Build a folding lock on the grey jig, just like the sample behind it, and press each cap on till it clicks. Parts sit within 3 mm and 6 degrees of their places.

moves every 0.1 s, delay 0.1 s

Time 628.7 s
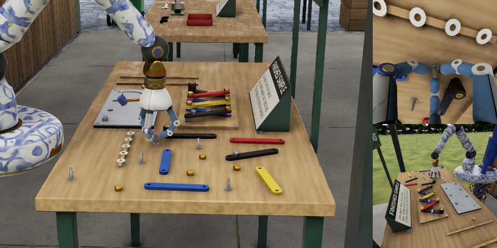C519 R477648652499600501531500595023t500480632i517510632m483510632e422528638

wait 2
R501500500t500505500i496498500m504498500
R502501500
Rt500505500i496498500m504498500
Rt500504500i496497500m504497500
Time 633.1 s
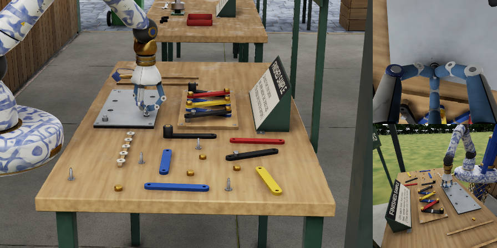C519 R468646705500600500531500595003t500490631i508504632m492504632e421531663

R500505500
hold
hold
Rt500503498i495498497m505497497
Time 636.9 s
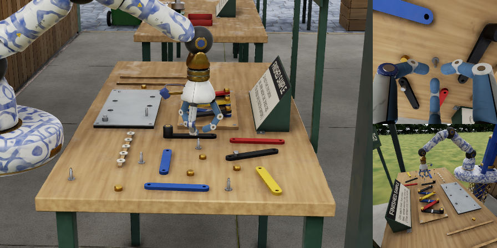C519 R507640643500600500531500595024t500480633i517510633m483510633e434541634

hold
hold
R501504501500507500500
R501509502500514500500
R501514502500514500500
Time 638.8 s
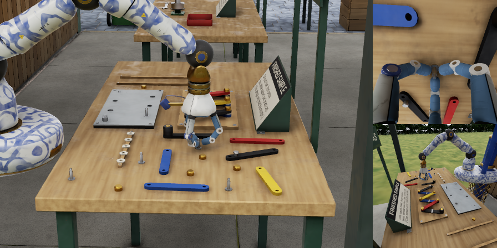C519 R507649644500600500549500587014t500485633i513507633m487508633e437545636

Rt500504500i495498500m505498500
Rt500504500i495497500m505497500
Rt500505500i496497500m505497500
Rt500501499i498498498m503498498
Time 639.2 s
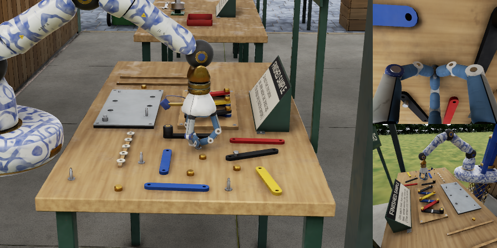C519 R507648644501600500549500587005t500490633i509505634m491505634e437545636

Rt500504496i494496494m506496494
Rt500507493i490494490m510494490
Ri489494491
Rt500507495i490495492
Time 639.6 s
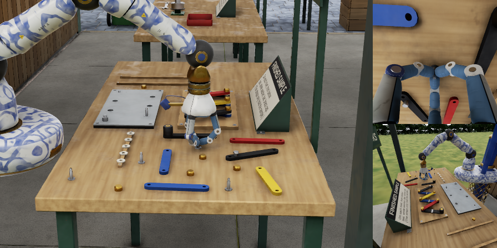C519 R507649644500600500549500587003t500490632i508504632m492504632e437545636

Ri490495493
hold
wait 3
R500491500
R498482502
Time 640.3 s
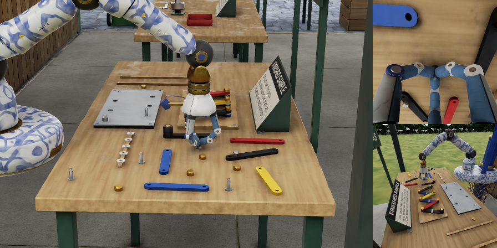C519 R507647644500600500549500587003t500490632i508505632m492504632e437545636

R491477509
R484476518
R477478528
R471481535
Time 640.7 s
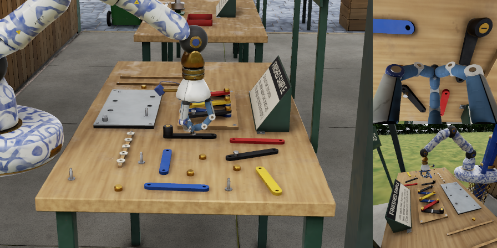C519 R501638651501600500549499587003t500490632i508505632m492504632e430536639

R467485538
R465488540
R465491541
R465493541
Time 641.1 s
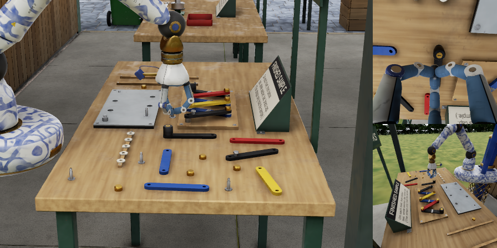C519 R487633666501600500549499587003t500490632i508505632m492504632e422528644

R465494541
R465495541
R465497541
R465499541
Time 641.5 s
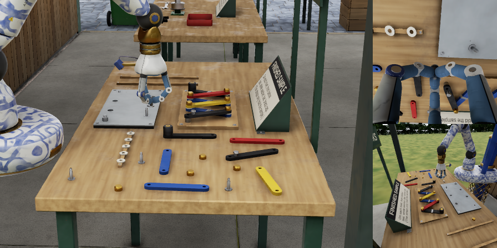C519 R469631685501600500549499587003t500490632i508505632m492504632e411521652

R465500540
R465501541
R465503540
R467504539
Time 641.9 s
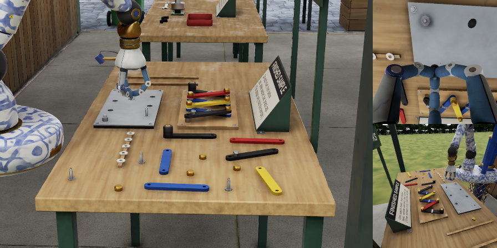C519 R453631702501600500549500587003t500490632i508505632m492504632e405519658

R470506535
R474509530501500500500
R480511524
R484511518
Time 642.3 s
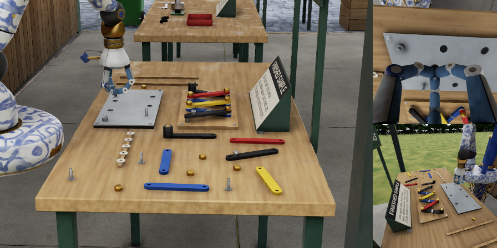C519 R441635715501600500549499587003t500490632i508505632m492504632e404520665

R490511511
R495509505
R499506502
hold
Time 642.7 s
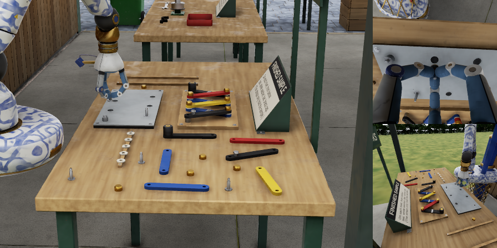C519 R438639718501600501549499587003t500490632i508505632m492504632e405522668

hold
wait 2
R499503500
R498507499
R499509499
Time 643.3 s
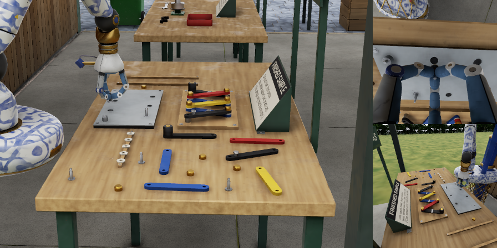C519 R438640718500600501549499587003t500490632i508505632m492504632e405522668

R500509500
R500509500
R499508500
R500506500
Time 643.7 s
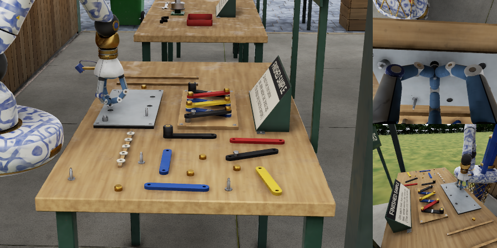C519 R438644718500600501549499587003t500490632i508505632m492504632e407524669

R500504499
R500504499
R500505500
R500504500
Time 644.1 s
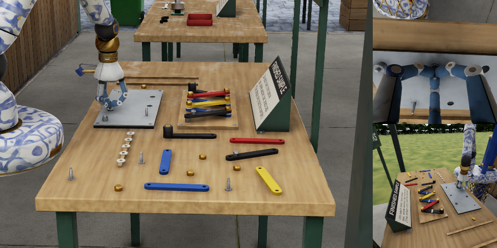C519 R438646718500600501549499587003t500490632i508505632m492504632e408525671

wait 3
Rt500503498i495497497m505498497
Rt500501500i499500500m501500500
Rt500499500i501500500m499500500
Rt500498500i501501500m499501500
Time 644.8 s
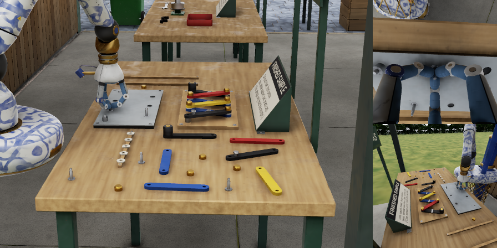C519 R438647718501600501549499587005t500489632i509505633m491505633e408525671

Rt500497499i502501499m498501499
Rt500497500i502501500m498501500
Rt500493500i507504500m492504500
Rt500494501m494504501
hold
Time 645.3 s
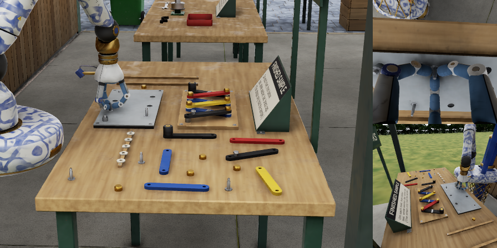C519 R438647718500600501549499587015t500484632i513507632m487507632e408525671

hold
hold
hold
R500490500t500499500m499500500
R500480498
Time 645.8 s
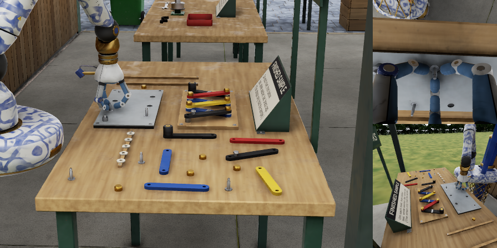C519 R438646718501600501549499587022t500481632i517510632m484509633e408524670

R502475489
R506475478
R510478465
R513483454
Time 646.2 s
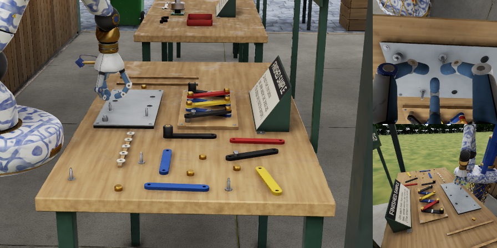C519 R441635709501600501549499587023t500480632i517510632m483509633e402519661

R514488448
R515492447
R515494447
R515495447
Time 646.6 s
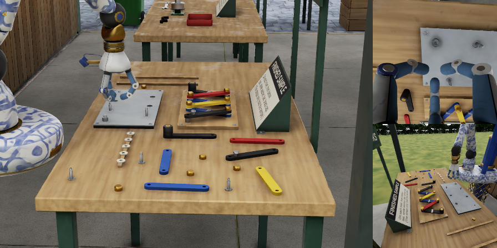C519 R447631690501600501549498587023t500480632i517510632m483509633e399515653

R515497447
R515499447
R515500447
R515500447
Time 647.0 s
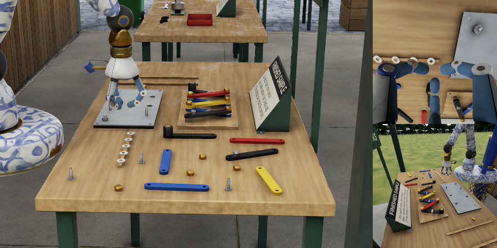C519 R456630664501600501549499587023t500480632i517510632m483509633e398514644

R515501447e506502489
R515503447
R514505447
R514507448
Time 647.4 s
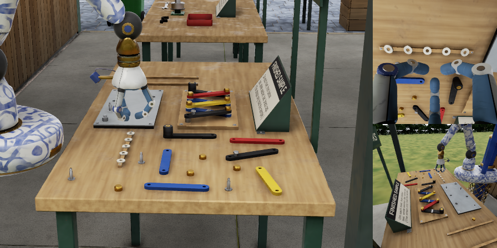C519 R463632641501600501549499587023t500480632i517510632m483509633e402516638

R513508453
R512509460
R509511468
R507512475
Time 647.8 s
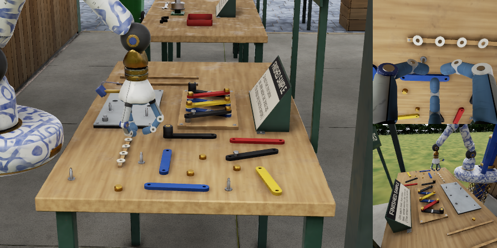C519 R469636623500600501549499587023t500480632i517510632m483509633e408520631

R505512484
R502511491
R500506497
R500502500
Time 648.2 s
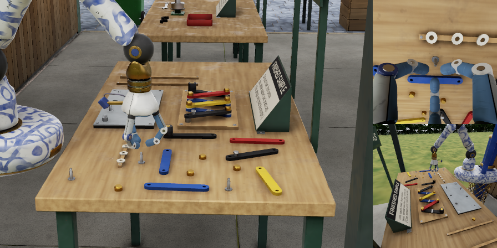C519 R470640618501600500549499587023t500480632i517510632m483509633e412522628

hold
hold
R500506501
R500512502
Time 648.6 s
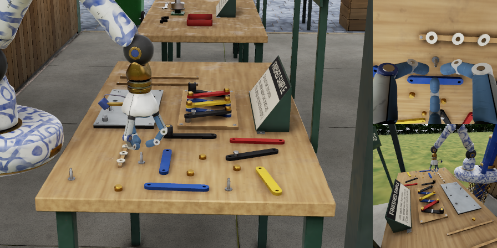C519 R470641618501600500549499587023t500480632i517510632m483509633e412522628

R500515501
R500515500
R500512500
R500508500499501499500
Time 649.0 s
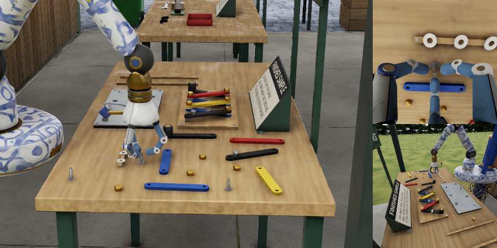C519 R470648619501600500549499587023t500480632i517510632m483509633e416525627

R499504500
R500501500500500500500
R500500500
hold
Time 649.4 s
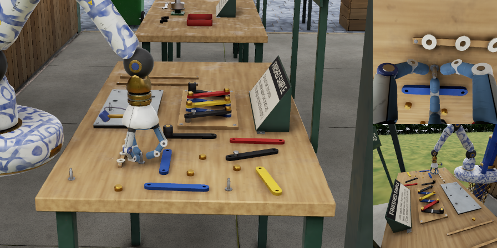C519 R470649619501600500550500587023t500480632i517510632m483509633e416525628

Rt500503500i498499500m503499500
Rt500505500i496498500m505498500
Rt500505500
Rt500504500i496498500m505497500
Rt500504500i496498500m504497500
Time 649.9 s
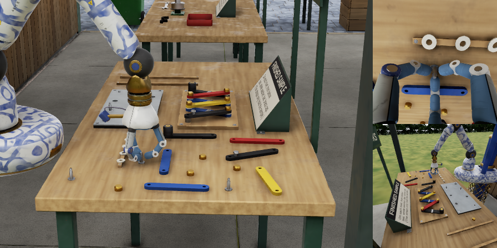C519 R470649619501600500550500587015t500485632i513508632m487508633e416525628

Rt500504500i496498500m504497500
Rt500504500i496497500m505497500
Rt500504500i496497500m505497499
Rt500499500i498499500m500500499
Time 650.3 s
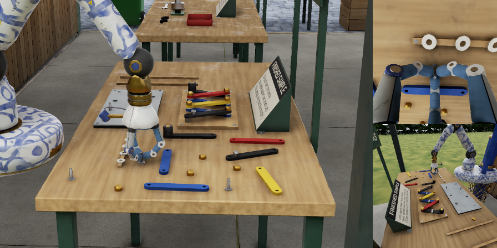C519 R470649619501600500550500587005t500489633i509505633m492505634e416525628

Rt500502498i496498497m504498496
Rt500505496i493496494m508495493
Rt500506496
Rm507496495
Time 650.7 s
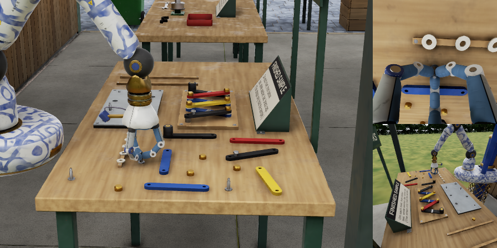C519 R470649619501600500550500587004t500489632i509505632m493504632e416525628

hold
hold
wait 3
R500492500
R500483503
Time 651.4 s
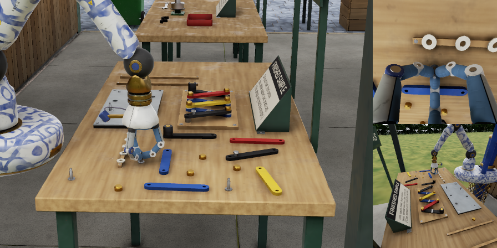C519 R470649619501600500550500587003t500490632i509505632m493504632e416525628

R500480514
R501481526
R501484537
R501486545
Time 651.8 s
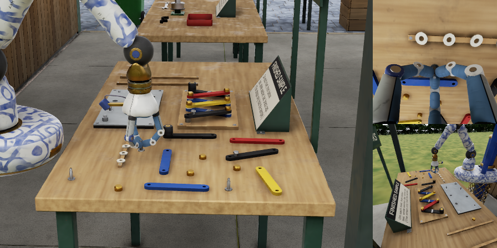C519 R470640627501600500550500587003t500490632i509505632m493504632e411521633

R501489550
R502491551
R502493551
R501494552m506496496
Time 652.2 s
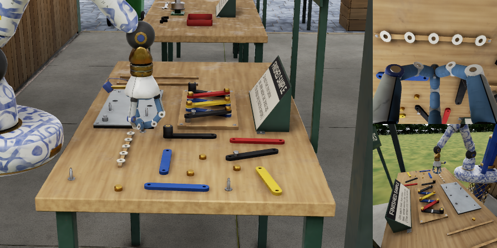C519 R470636645501600499550500587003t500490632i509505632m493504632e409519640

R501495552
R502496552
R502497552
R502498552
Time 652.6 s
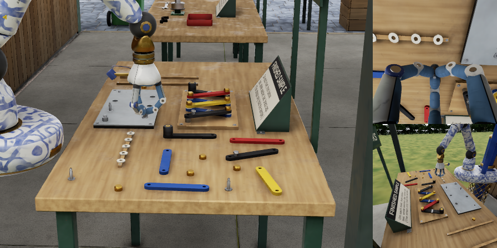C519 R470634671501600500550500587003t500490632i508505632m493504632e410520650

R501499552
R501499552
R501500552
R502501552
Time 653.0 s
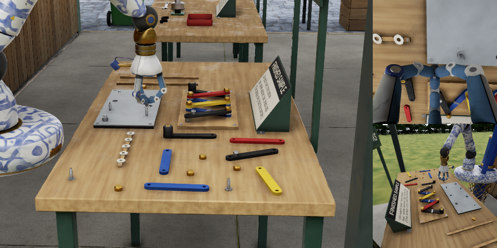C519 R469633694501600500550500587003t500490632i508505632m493504632e414524660

R502502550
R501503548i493496495
R501505544t500506496i493495494m506495495
R501506538i492495493m507495494
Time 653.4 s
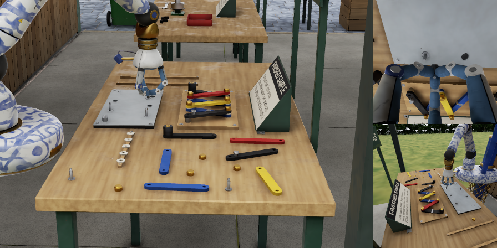C519 R469634715500600500550500587003t500490632i508505632m493504632e417531670

R501506531i493496494m506495495
R501507524t500505497i494496495m505496496
R501508515
R500508508
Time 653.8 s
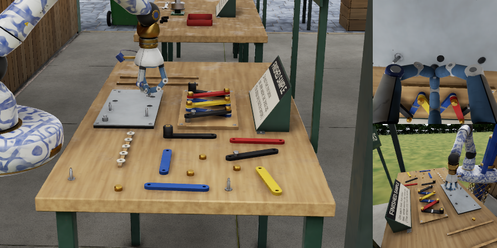C519 R469637727500600500550500587003t500490632i508505631m492504632e419535676

hold
R500501501
hold
hold
R499504500
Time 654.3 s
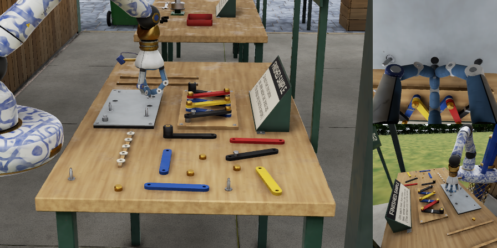C519 R469639729501600500550499587003t500490632i508505631m492504632e420537677

R499507500501500500500
R500509500
R500509499
R500508500
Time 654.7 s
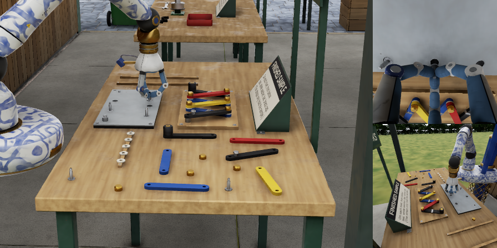C519 R469642730501600501550499587003t500490632i508505631m492504632e421538678

R500507500
R500505500
R500504500
R500505500
